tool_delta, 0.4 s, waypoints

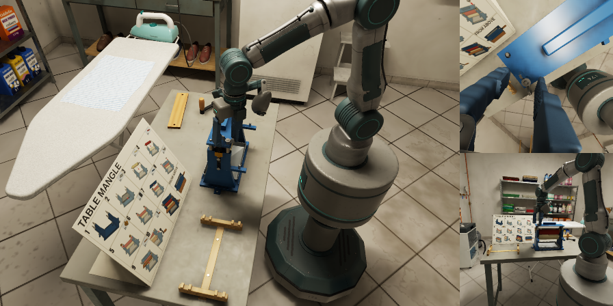R 24 679 752, 0 100 0, 88 0 48, 48. Base. Camera 919, 1 71 71, 100 -2 0

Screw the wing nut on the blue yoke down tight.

R492498500500500544491 B500500500
